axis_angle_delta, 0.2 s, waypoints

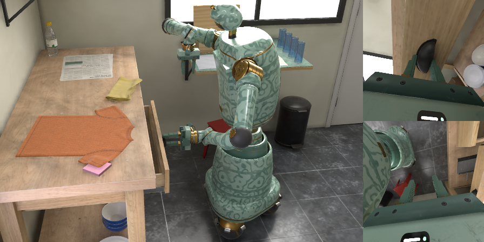R 326 -102 968, 0 0 -100, 100 1 0, 45. L 495 246 769, 100 1 0, 0 0 -100, 33. Base. Camera 679 1768 1737, -15 -86 -49, -99 16 1

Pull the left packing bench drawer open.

right position: 0.0 0.0 0.0; rotation: -0.64 0.37 -0.67 0.1
left position: -1.7 0.0 -0.1; rotation: 0.95 0.26 -0.18 0.8; gripper: 2.3
base: 0.0 0.0 0.0
